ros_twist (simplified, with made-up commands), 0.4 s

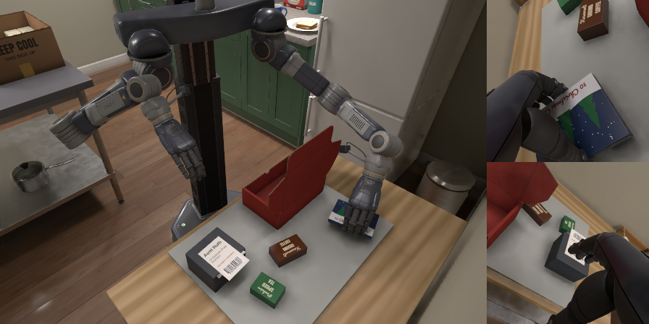R 361 -228 1023, 6 3 -100, 96 26 7, 96, tips 15 -12 123, 21 106 124, 4 106 125, -13 107 122, -28 104 102. L 638 171 853, 0 0 -100, -49 87 0, 92, tips 16 9 124, 21 -99 126, 4 -98 125, -13 -98 122, -28 -95 107. Base. Camera 1039 -422 1618, -67 36 -65, 49 87 -1

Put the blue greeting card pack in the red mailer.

right_twist: {linear: {x: 0.000, y: 0.000, z: 0.000}, angular: {x: 0.00, y: 0.00, z: 0.00}}
right_gripper: {position: 0.096}
right_thumb: {thumb_x: 0.000, thumb_y: 0.000, thumb_z: 0.000}
right_index: {index_x: 0.000, index_y: 0.000, index_z: 0.000}
right_middle: {middle_x: 0.000, middle_y: 0.000, middle_z: 0.000}
right_ring: {ring_x: 0.000, ring_y: 0.000, ring_z: 0.000}
right_little: {little_x: 0.000, little_y: 0.000, little_z: 0.000}
left_twist: {linear: {x: 0.000, y: 0.001, z: 0.064}, angular: {x: 0.00, y: 0.00, z: 0.00}}
left_gripper: {position: 0.078}
left_thumb: {thumb_x: 0.000, thumb_y: 0.000, thumb_z: 0.000}
left_index: {index_x: 0.000, index_y: 0.000, index_z: 0.000}
left_middle: {middle_x: 0.000, middle_y: 0.000, middle_z: 0.000}
left_ring: {ring_x: 0.000, ring_y: 0.000, ring_z: 0.000}
left_little: {little_x: 0.000, little_y: 0.000, little_z: 0.000}
cmd_vel: {linear: {x: 0.000, y: 0.000}, angular: {z: 0.000}}
